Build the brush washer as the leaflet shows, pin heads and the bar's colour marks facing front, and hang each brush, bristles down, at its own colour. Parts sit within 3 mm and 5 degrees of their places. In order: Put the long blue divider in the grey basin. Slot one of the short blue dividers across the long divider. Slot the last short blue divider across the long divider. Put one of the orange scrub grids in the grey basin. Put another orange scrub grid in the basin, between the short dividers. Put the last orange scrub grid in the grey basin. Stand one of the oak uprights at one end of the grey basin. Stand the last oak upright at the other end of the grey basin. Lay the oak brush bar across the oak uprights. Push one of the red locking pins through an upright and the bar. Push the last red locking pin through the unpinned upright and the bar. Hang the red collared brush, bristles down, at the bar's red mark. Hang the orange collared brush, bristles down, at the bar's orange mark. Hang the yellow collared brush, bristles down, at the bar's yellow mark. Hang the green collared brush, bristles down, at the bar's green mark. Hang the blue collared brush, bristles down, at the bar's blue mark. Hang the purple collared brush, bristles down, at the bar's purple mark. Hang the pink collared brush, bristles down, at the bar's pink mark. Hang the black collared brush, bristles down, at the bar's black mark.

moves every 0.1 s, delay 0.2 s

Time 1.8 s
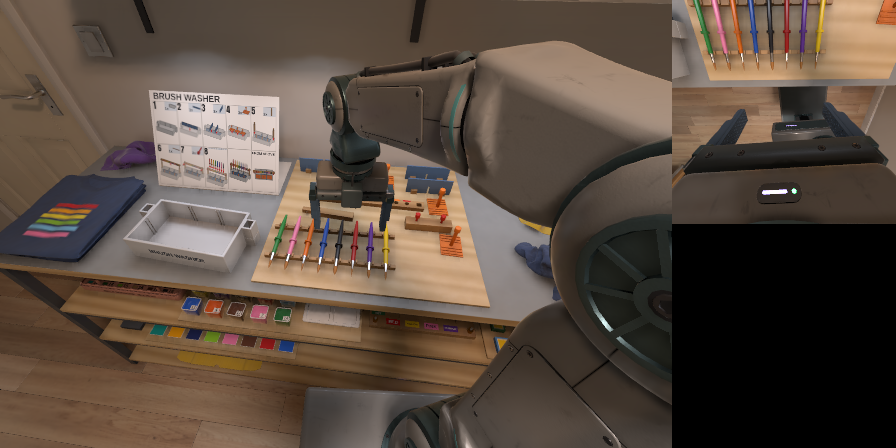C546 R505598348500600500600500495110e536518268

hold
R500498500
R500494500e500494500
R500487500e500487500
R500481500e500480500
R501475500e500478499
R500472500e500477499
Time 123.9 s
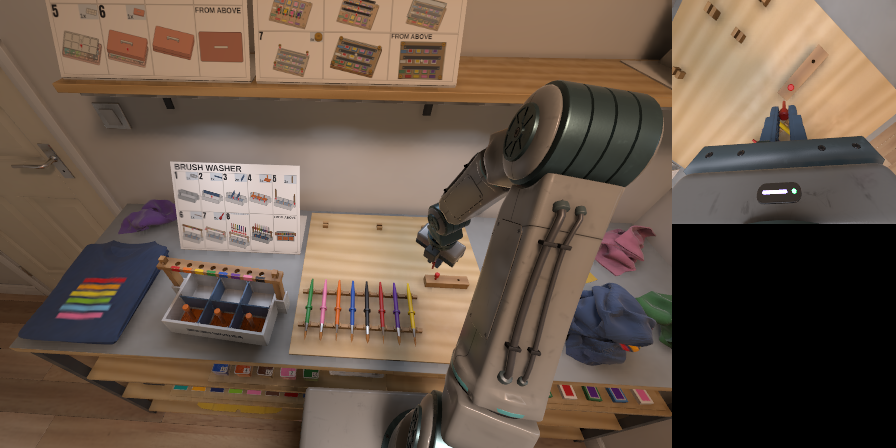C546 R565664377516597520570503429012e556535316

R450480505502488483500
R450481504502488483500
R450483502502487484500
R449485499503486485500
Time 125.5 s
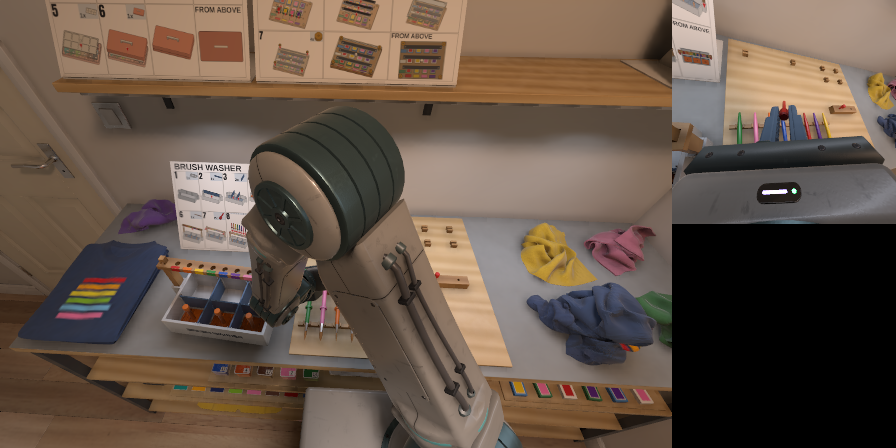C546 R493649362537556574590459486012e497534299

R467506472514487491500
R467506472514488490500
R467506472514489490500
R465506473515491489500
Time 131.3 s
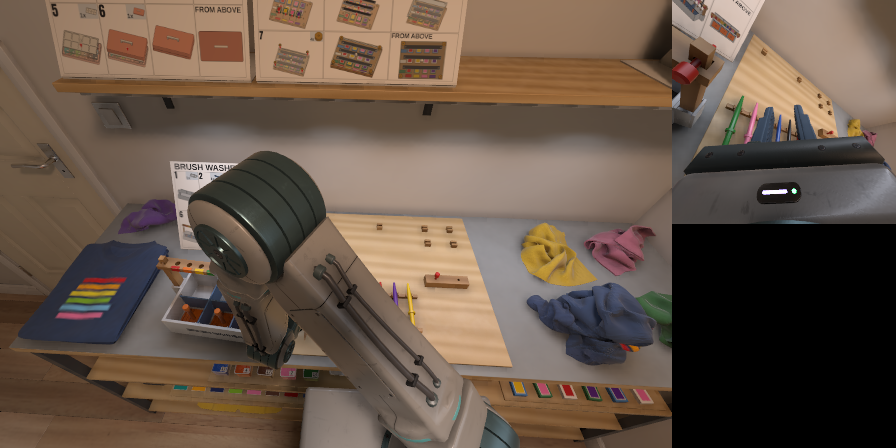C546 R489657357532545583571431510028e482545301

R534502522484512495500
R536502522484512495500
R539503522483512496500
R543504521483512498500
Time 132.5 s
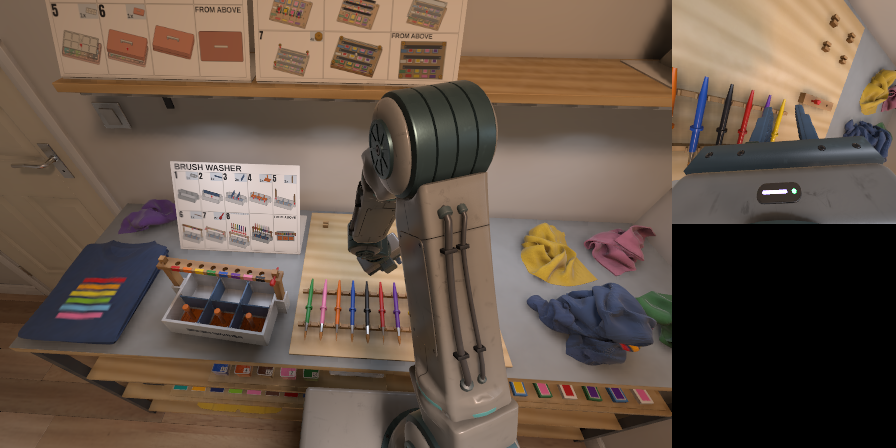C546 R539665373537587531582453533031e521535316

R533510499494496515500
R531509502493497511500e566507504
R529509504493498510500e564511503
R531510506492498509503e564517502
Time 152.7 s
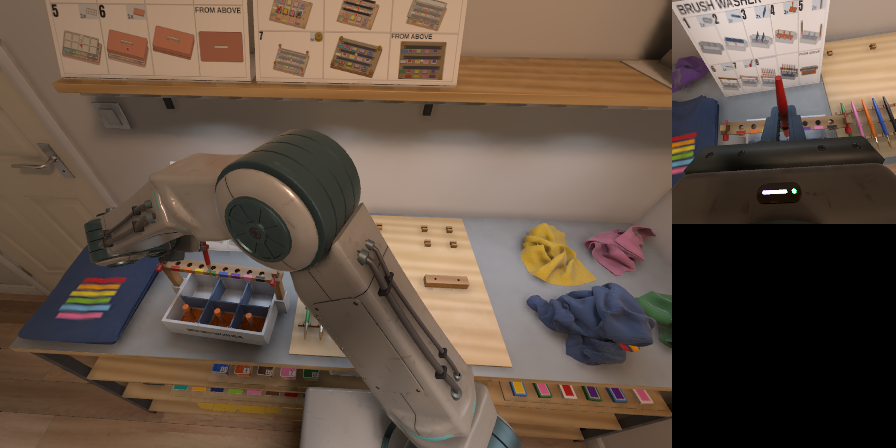C546 R422624364510573567599499487011e488540300

R449496510515500499500
R465508507511500499500
R483516504e482524502
R497513502502499500500e494510504
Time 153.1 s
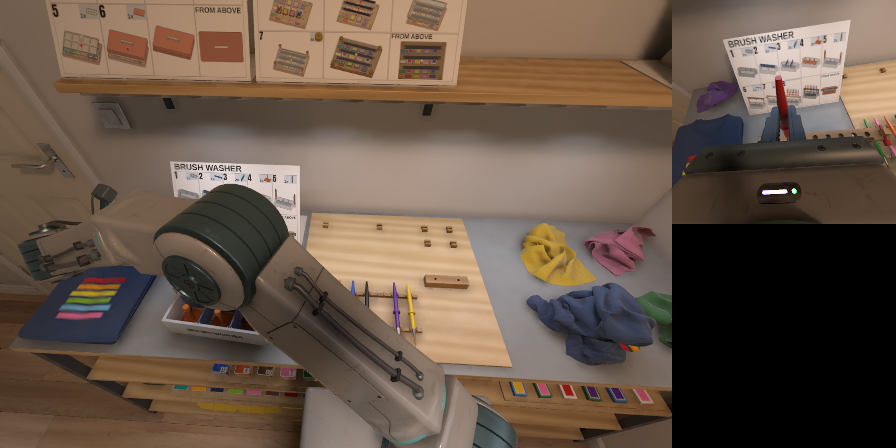C546 R398619369512555583599501486011e471555298

R501506502
hold
hold
R500508501499500499500
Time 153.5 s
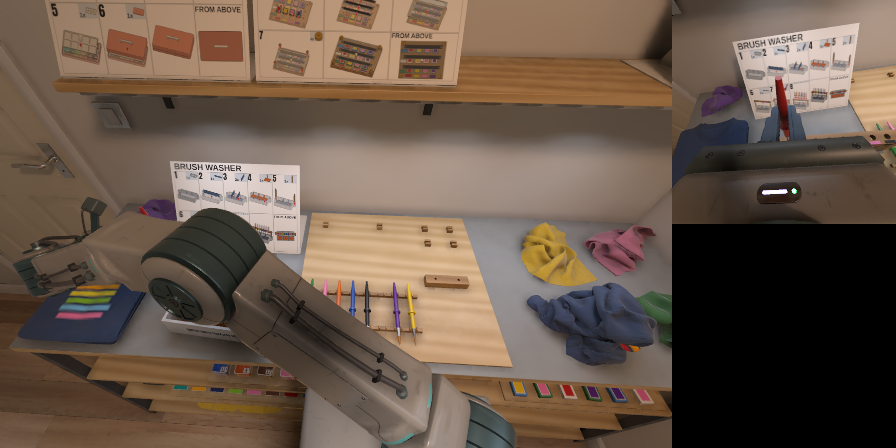C546 R394623370511550586599501486011e466561298

R500516502
R500525502
R500529500
R501531500
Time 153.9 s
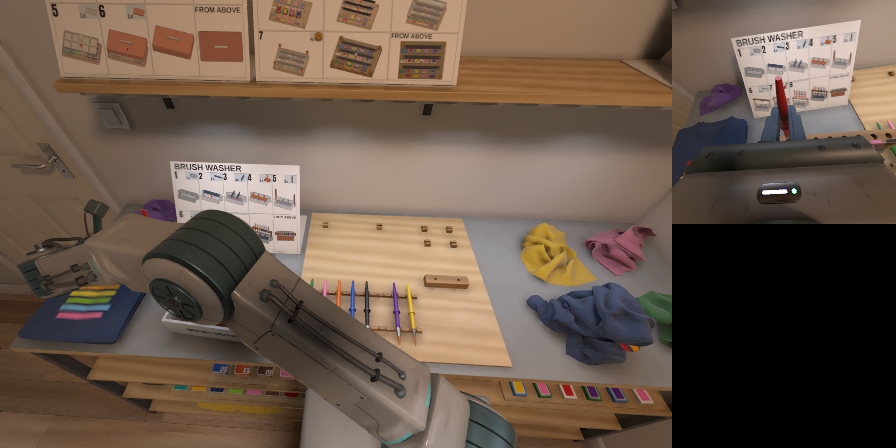C546 R393625370512551585599501486011e465562299

R501531500
R501531500499500500500
R500530499
R500524500
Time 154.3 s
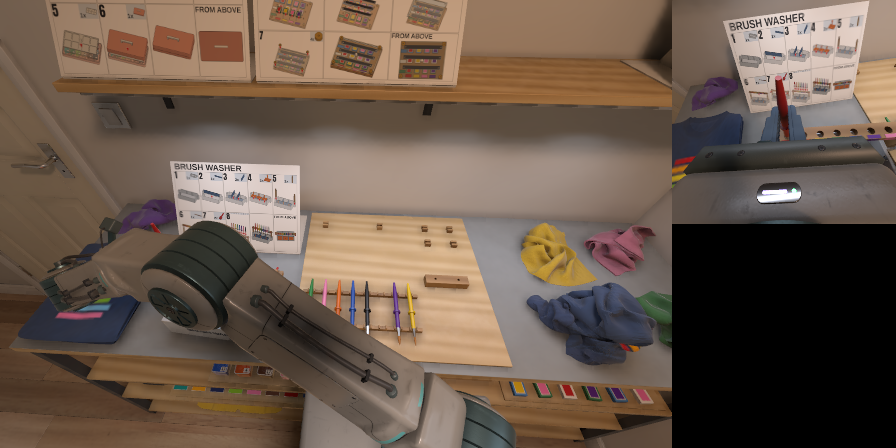C546 R394638371512551585599500486011e462567300

R500518500
R501510500
hold
hold
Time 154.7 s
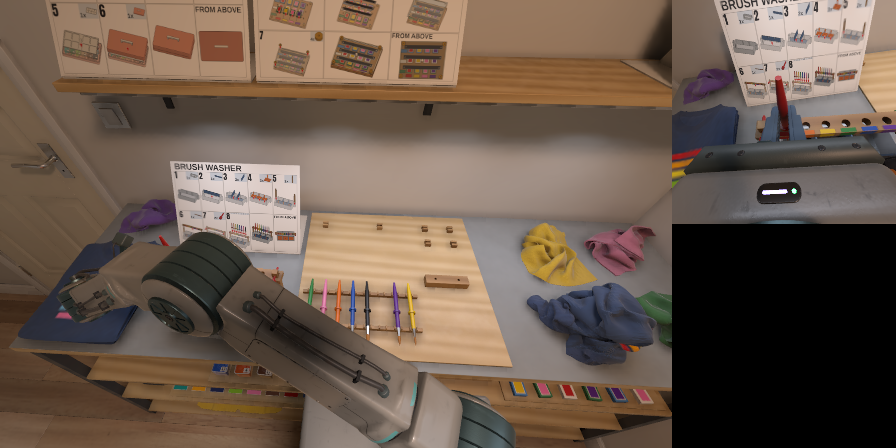C546 R393648370512552585599500486011e460573300

R500500500500500500515
hold
hold
hold
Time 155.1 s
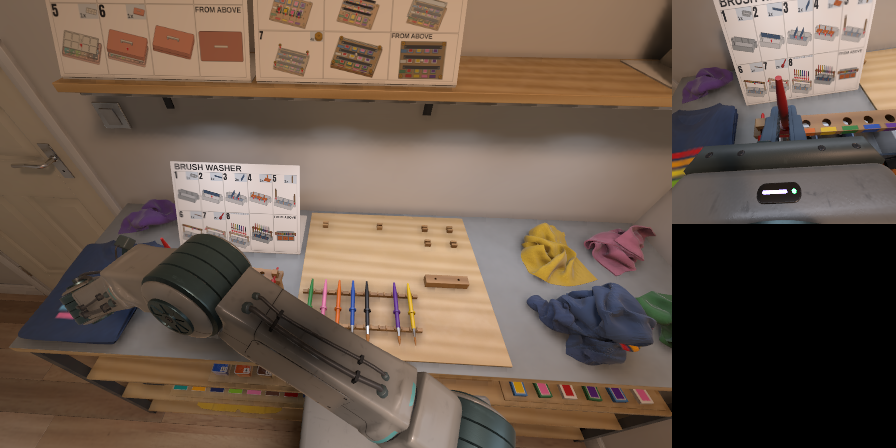C546 R394649370512552585599500486025e459573300

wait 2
R499492487
R502486474499500500500
R516487466495500501500
R536496469490500501500e526459499
R550504475487500501500e534456505
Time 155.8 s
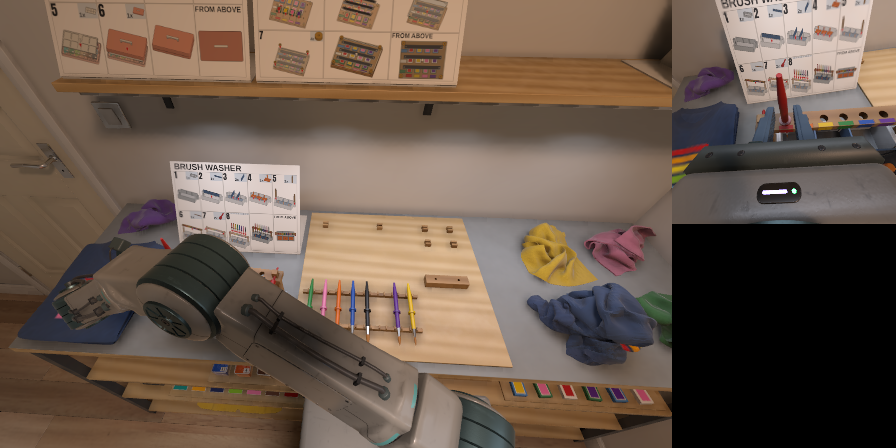C546 R393647365512552585599500486026e460570298

R555509478485500501500
R556511479485501501500
R556511480485501501500
R557512481485500501500
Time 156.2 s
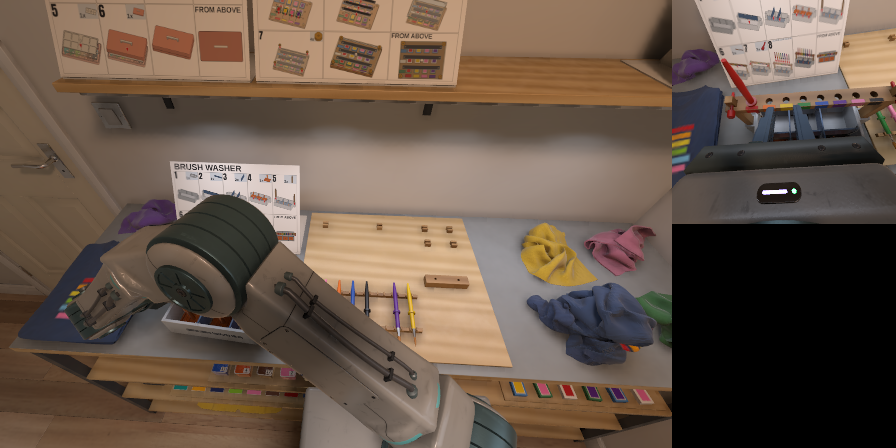C546 R407646356510562578599500487026e471554298

R557512481484500501500
R557512482484500501500
R557513484483500501500
R557515487482500501500
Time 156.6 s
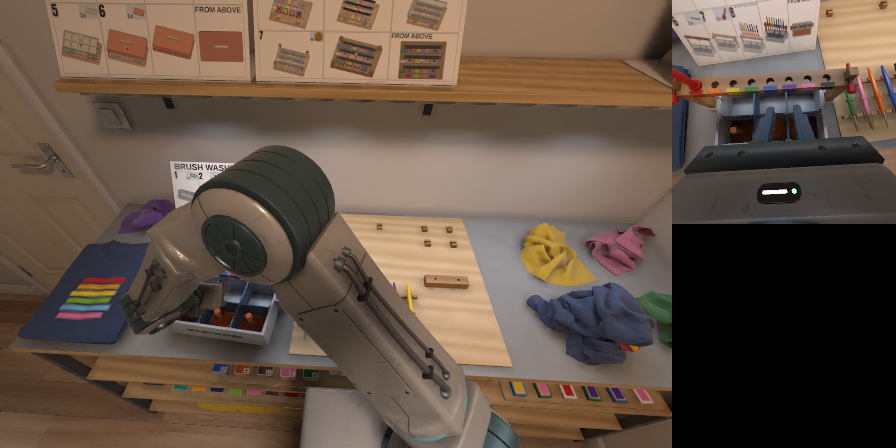C546 R429651348509576564599499488026e486541299

R556517492480500501500
R553518497479500502500
R549518501479499502500e539497527
R546518505479499502500e540504535
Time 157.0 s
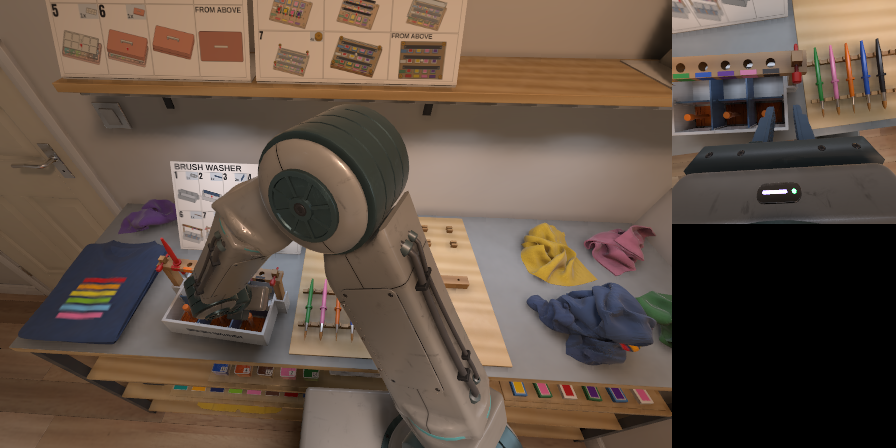C546 R452656342507589545599498488026e501533301

R543519509479499502500e542510541
R539520512479500503500
R536519515479500503500
R533519518479499502500
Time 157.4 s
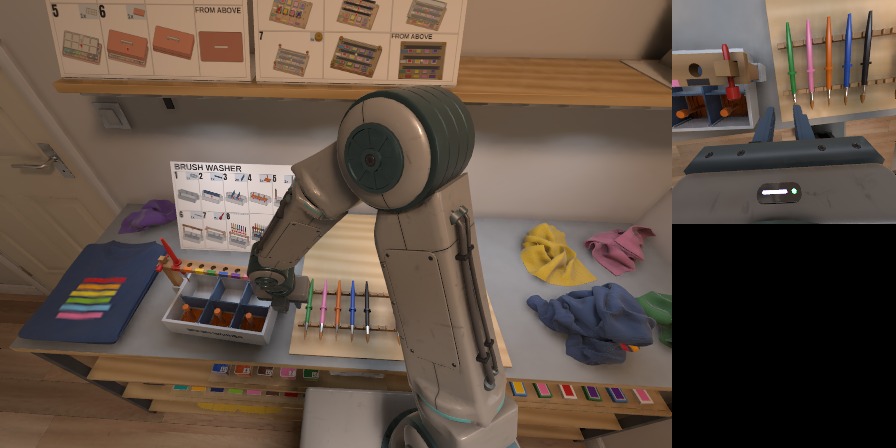C546 R473664343504599515600497491026e516534313

R531519520479499502500
R529519522480499503500
R528519523480499503503
R526518525480499503500
